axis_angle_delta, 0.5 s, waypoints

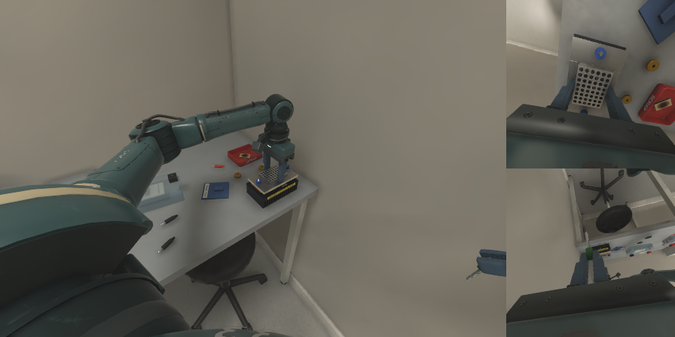R 409 -147 190, 21 67 -71, -95 32 2, 10. L 531 279 81, 1 0 -100, 31 95 0, 55. Base. Head 36 37. Camera 100 51 458, 65 47 -60, 58 -81 0

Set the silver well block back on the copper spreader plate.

right position: 0.0 0.0 0.0; gripper: 0.0
left position: 0.0 0.0 0.0; rotation: -0.98 0.20 -0.09 0.2; gripper: 6.5
base: 0.0 0.0 0.0
